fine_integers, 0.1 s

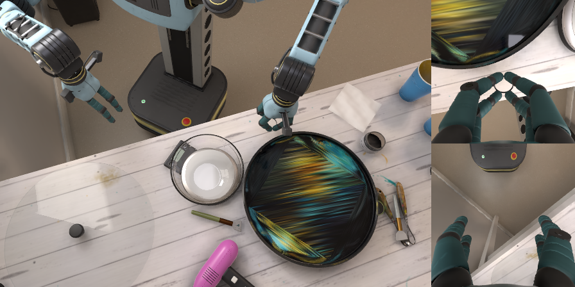R 435 36 85, 0 0 -100, 0 100 0, 112, tips 19 -66 131, 19 66 131, -19 66 131, -19 -66 131. L 248 488 62, 0 1 -100, 50 -86 0, 0, tips 20 9 131, 19 -7 132, -19 -10 132, -19 11 132. Camera 649 479 812, -33 -13 -93, -45 89 4
43531,3608,8528,10,-31396,38,11170,1857,-6584,13116,1857,6568,13122,-1857,6568,13122,-1857,-6568,13122,24844,48831,6250,-30268,-8191,-51,11,1964,891,13116,1857,-740,13177,-1857,-951,13152,-1857,1102,13157

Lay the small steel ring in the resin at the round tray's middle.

43542,3622,8512,6,-31398,28,11170,1857,-6583,13116,1857,6567,13123,-1857,6567,13123,-1857,-6567,13123,28319,52964,9965,-30801,-6018,9,7,1885,218,12834,1857,231,12749,-1857,-50,12742,-1857,200,12805
